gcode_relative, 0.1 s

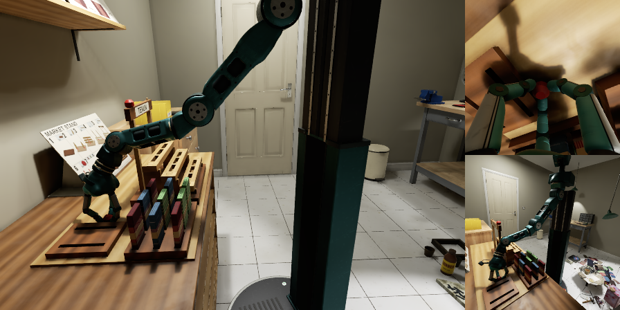R 610 -92 30, 0 0 -100, -97 -25 0, 25, tips 0 -22 152, 16 9 150, -19 11 152. Base. Camera 418 712 472, -25 -91 -32, -96 28 -3

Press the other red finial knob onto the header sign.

G91 G1 X-0.7 Y-0.1 Z9.3 A0.0 B0.0 C0.0 S9.6
